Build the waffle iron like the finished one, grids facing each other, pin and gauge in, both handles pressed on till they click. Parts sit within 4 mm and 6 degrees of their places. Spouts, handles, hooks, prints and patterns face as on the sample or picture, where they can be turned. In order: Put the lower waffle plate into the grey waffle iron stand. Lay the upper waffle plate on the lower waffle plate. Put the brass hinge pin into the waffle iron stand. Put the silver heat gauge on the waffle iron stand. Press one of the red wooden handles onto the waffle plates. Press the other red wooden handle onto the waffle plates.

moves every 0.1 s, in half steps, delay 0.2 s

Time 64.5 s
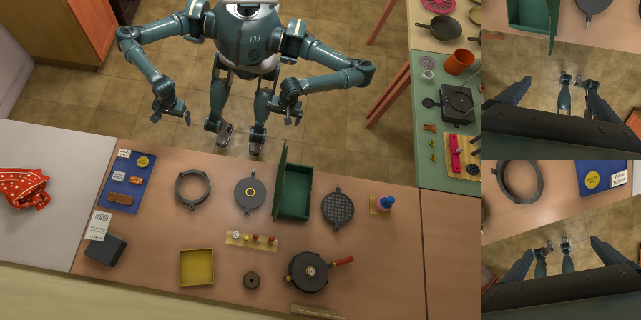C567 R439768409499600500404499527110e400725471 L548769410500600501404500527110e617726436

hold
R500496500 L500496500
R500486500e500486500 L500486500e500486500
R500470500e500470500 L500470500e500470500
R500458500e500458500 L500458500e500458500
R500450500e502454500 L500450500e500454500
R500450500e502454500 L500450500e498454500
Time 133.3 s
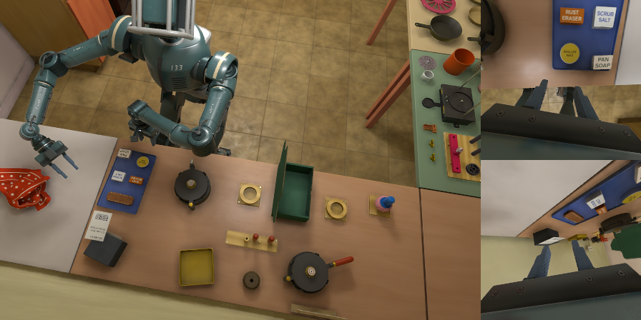C567 R334797364558557442570500571042e315757468 L406804403494599488409500542050e472735370

B502519541
B503524550
B503528558
B503532565
B503534570
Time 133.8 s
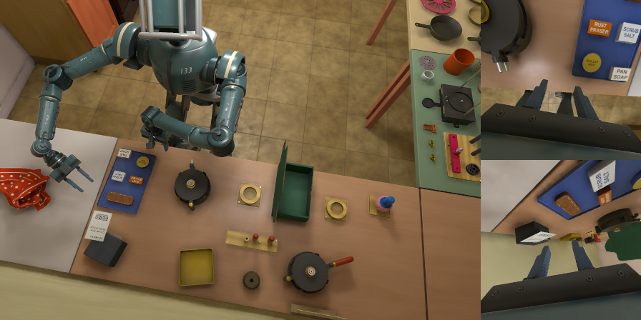C567 R356797347565557450561500579042e324757449 L423804395496599487405500530050e492735370

B503536575
R500500500 B503537577
B503537578
B503537577
B503536574
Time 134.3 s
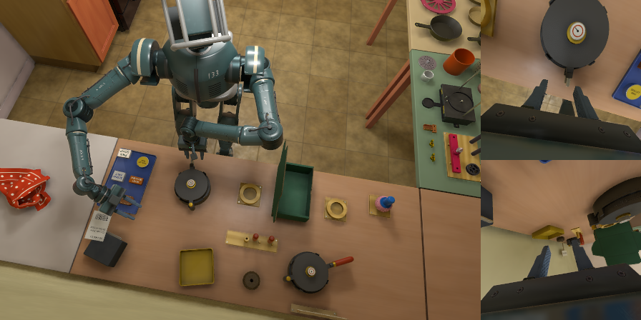C567 R411797320576557469538500592042e353757410 L463804384499599487400500504050e536735378

B503534570
B502531564
B502527558
B502523549
B502519540
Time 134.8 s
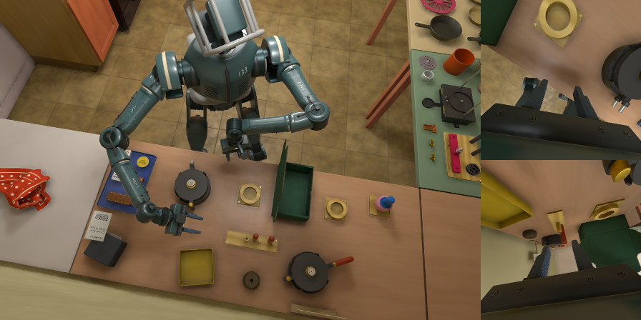C567 R472797309581558490512500599042e392757380 L505804384503599487403500477050e577735398

B502514529
B502508518
B501503507
hold
hold
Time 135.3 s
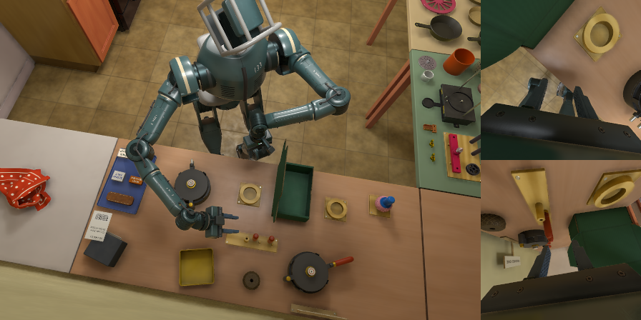C567 R503797310582558501498500600042e414757369 L525804389504599487407499465050e595735412

hold
hold
R506506494
R514512486
R521522470
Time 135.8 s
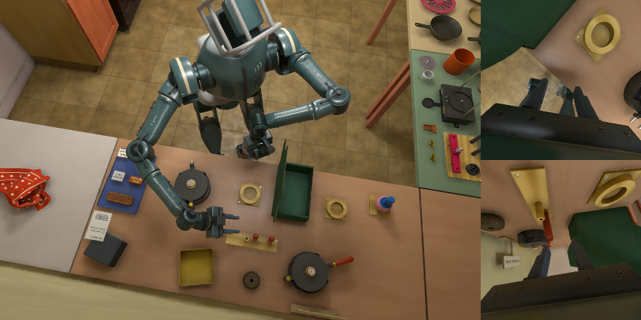C567 R503797309582557501498500600042e414757369 L525804389505599487407500464050e595735412

R525528459
R521524464
R514516476
R506508486
hold
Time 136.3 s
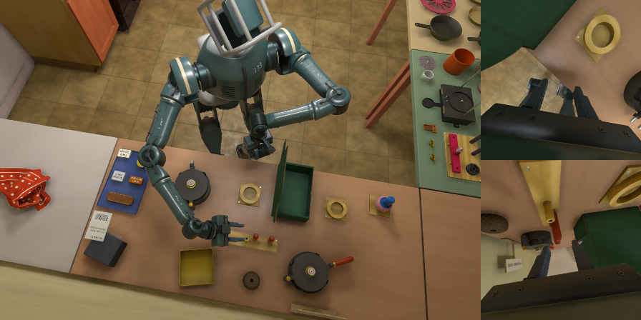C567 R508802302582557502498500600042e425760365 L525804389505599487407500464050e595735412

hold
hold
hold
R498500500
hold
R498500500
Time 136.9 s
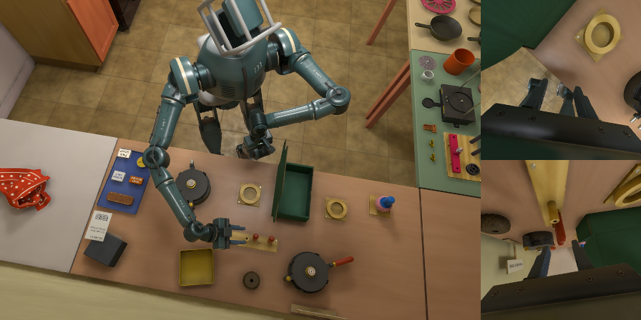C567 R508803300582557501498500600042e428761364 L525804389505599487407500464050e595735412

hold
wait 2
R508508500
R516516502
R528526501
R536532501
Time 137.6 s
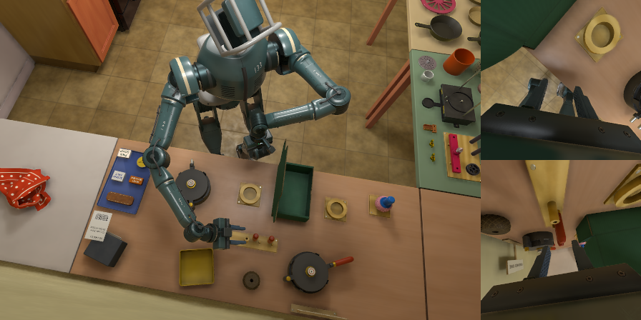C567 R509804300582557501498500600042e428761364 L525804389505599487407500464050e595735412

R536532501
R530530501
R526526499
R526524499
R524520502
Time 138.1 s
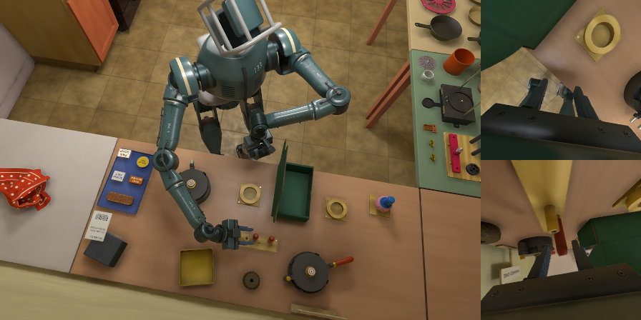C567 R517812301582557502498500600042e436765364 L525804389505599487407500464050e595735412

R518518502
R508510500
hold
hold
R500500498500500500460
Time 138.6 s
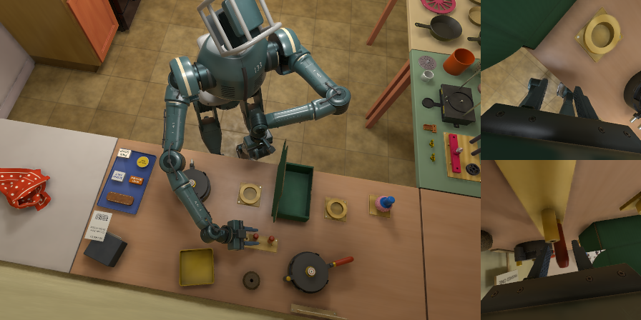C567 R522816301582557502498500600042e442768364 L525804389505599487407500464050e595735412

R500500498500500500460
R500500500500500500462
hold
hold
R500500500
hold
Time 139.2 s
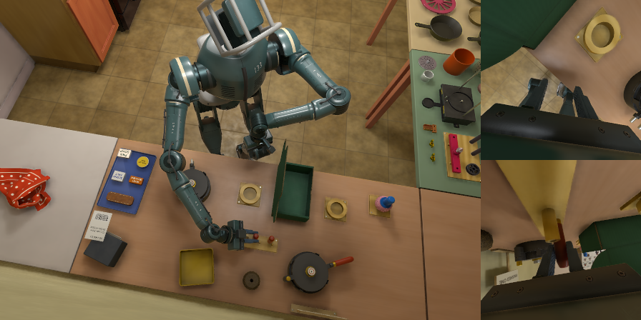C567 R522816301582557502498500600022e442768364 L525804389505599487407500464050e595735412

hold
R498488500
R494474500
R490452500
R488436500
R490426500
R494428500
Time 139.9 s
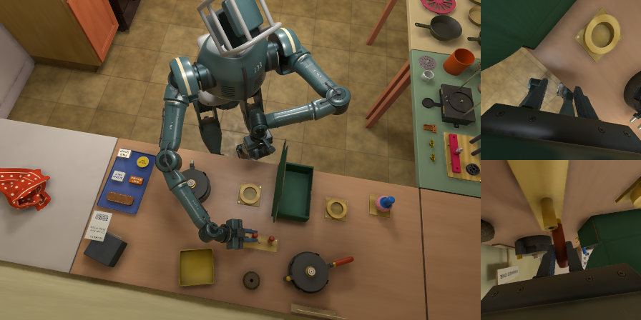C567 R520809301582557501498500600021e439765363 L525804389505599487407500464050e595735412

R498444500
R500464502
R502484500
hold
R500500500
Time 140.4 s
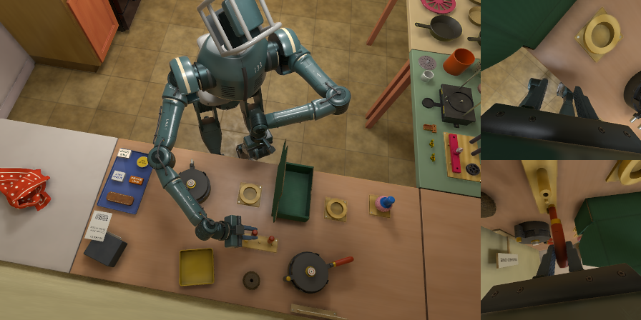C567 R519795301582558501498500600021e434758362 L525804389505599487407500464050e595735412

hold
B500500499
B498498493
B495496482
B492493469
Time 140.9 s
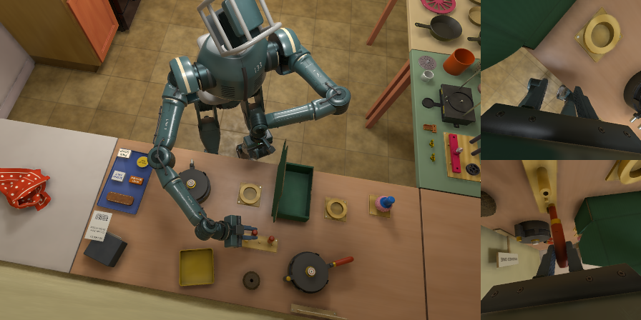C567 R519794301582557501499500600021e434757362 L525804389505599487406500465050e595735412

B489490457
B486487446
B483486437
B481485429
B479484425
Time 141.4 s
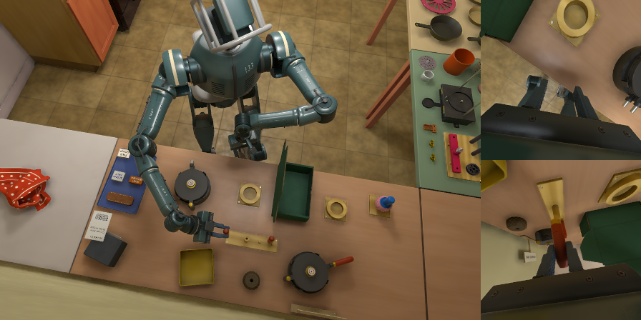C567 R487795303581558489513500599021e415757374 L506804389503599487402500479050e581735403

B479483423
B479483423
B480484425
B481485429
B483487437
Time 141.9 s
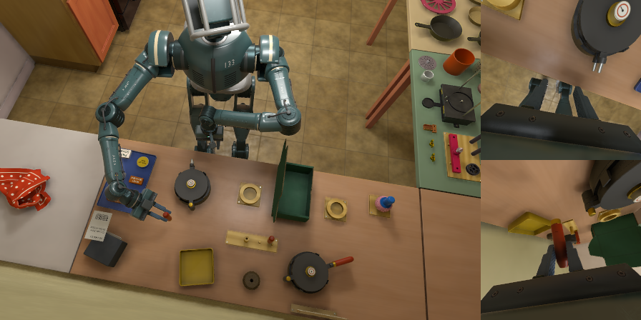C567 R429795320575557467541500591021e381757408 L472804398499599487400500507050e548735391

B486488446
B489490456
B492493468
B495496481
hold
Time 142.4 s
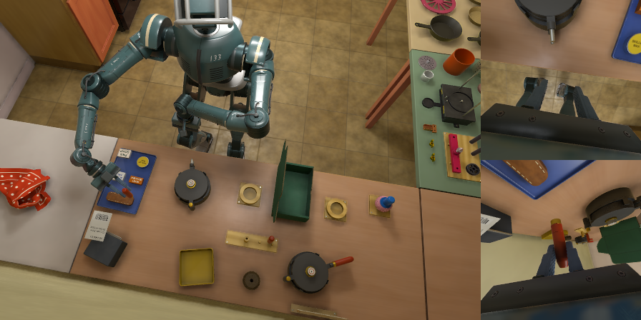C567 R391795343567557452559500581021e361757442 L449804410496599487404500527050e520735387

hold
hold
hold
hold
R504502508498496504500 L502500488500498500500
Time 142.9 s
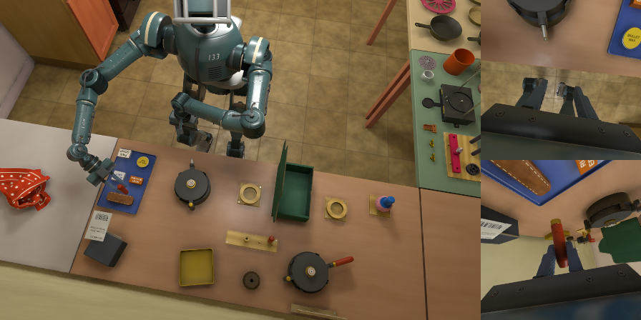C567 R388795345565557451560500580021e359757447 L447804411496599487404500529050e516735387

R510504518494490510500 L503500470500496500500
R521508532490482518500 L507500444500494500500
R529512545486474524500 L510500420500490500500
R537514559483466532500 L514500398500486500500
R541516567481460538500 L516502388500486500500
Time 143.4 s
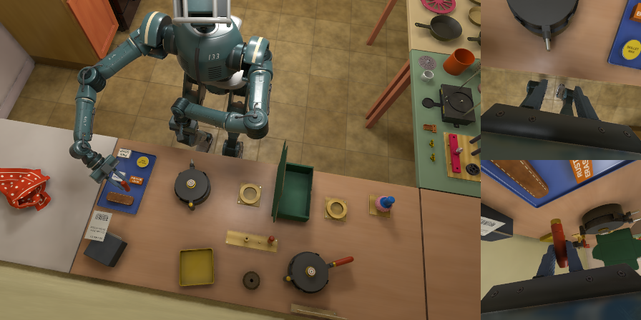C567 R391796350564561454552510585021e356757450 L448804403496599487403500526050e519735387

R543518571481458540500 L516502384498486500500
R543518571479458540500 L516504384498486500500
R543518569479458540500 L514508384498486500500
R543518567481458540500 L514512384498486500500
R543518563481456540500 L514514384498486500500
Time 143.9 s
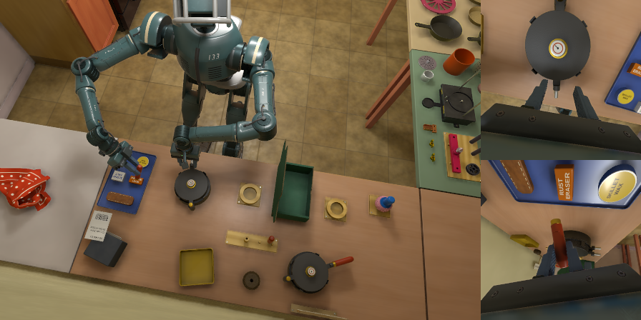C567 R402800368554575463510538592021e350754459 L452805373498599487401500513050e527738386

R541520559479458538500e494482508 L514516386498486500500
R541520555479458538500e500480498 L512516398498486500500
R543522553479458540500 L510514410498488500500
R543522549481458540500 L507510436498492502500
R541522545481458540500 L503506460498496502500
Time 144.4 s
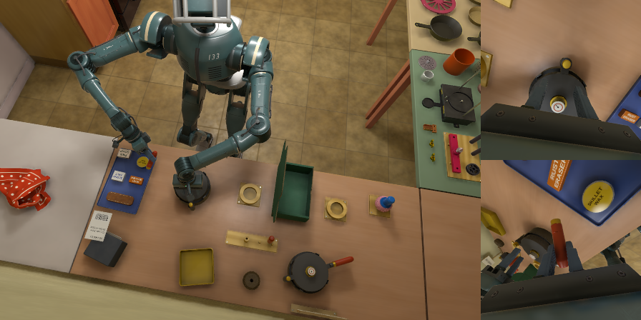C567 R414805384538586465459549577021e347749462 L456809343500599486400500500050e522742386

R541522541479458540500 L500502482500498500500
R543522539479458540500
R543522535479458540500
R543524531479458540500 L498500500498500500500
R541524529479460538500
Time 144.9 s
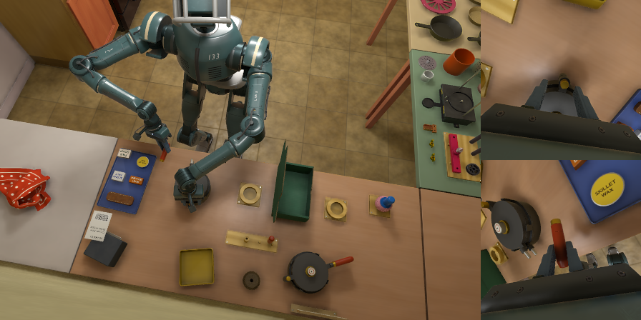C567 R425811396518590459418537543021e351748456 L457810336501599487400500497050e517745386

R541522529479460538500
R537518527481464534500
R532516523485468530500
R522512516490478522500
R514508510494488512500
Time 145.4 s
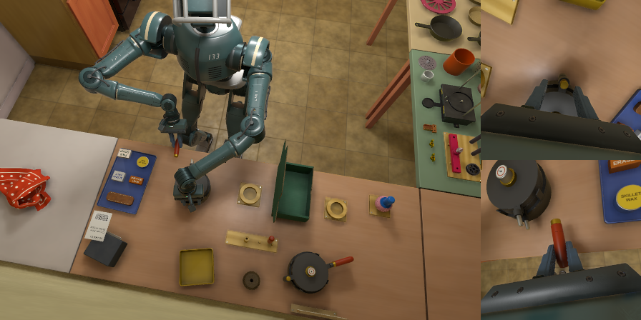C567 R436817403505584447401509505021e361749443 L457810335501599486400500497050e517745386

R506502504496494506500
R502500502
hold
hold
hold
hold
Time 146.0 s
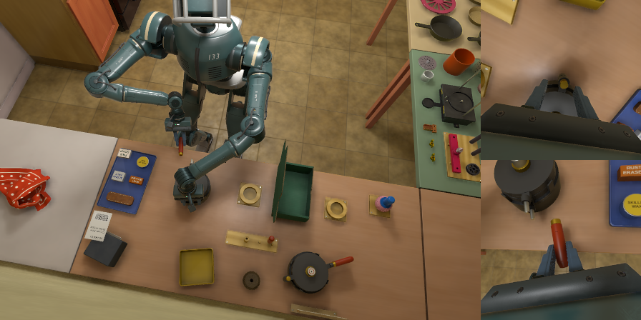C567 R439818405502582443400500496021e366750438 L457810336501599486400500497050e517745386

R502502498
hold
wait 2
R510502500 L498512500
R522504498 L494526498
R540506495500502500500 L492540498
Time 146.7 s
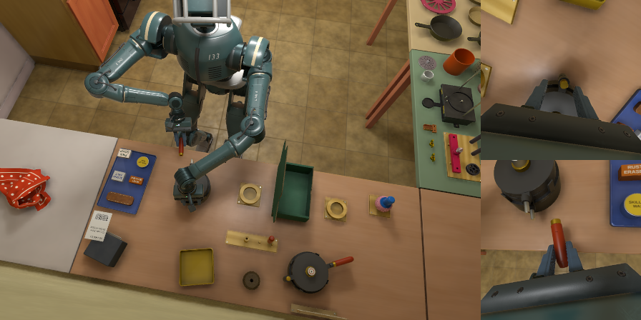C567 R439818404502582443400500496021e367750438 L457810336501599486400500497050e517745386

R552508495 L492546498
R550510495 L496548500
R536512491 L498542502
R520512490 L500534502
R510512490 L500526502
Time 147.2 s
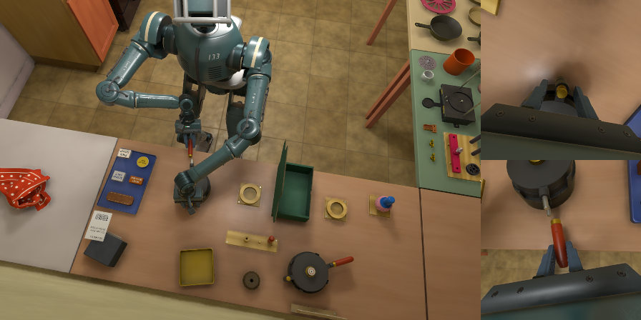C567 R450821403501582443400500497021e377754431 L455821335501599486400500497050e513750387

L500516502
hold
hold
R500500498
R500500496500502500500
R500500494
